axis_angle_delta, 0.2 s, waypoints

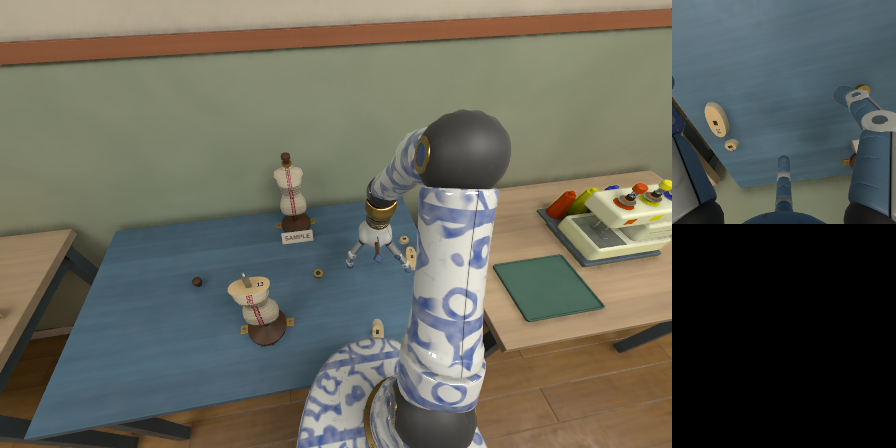R 470 -35 118, 1 2 -100, 64 77 2, 142, tips 0 -111 127, 60 34 147, -60 34 147. Base. Camera 17 139 803, 65 -10 -76, -15 -99 0

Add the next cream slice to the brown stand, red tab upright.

position: 0.3 -2.3 -1.0; rotation: -0.03 0.01 -1.00 9.0; thumb: 0.0 0.0 0.0; index: 0.0 0.0 -0.1; middle: 0.0 0.0 0.0
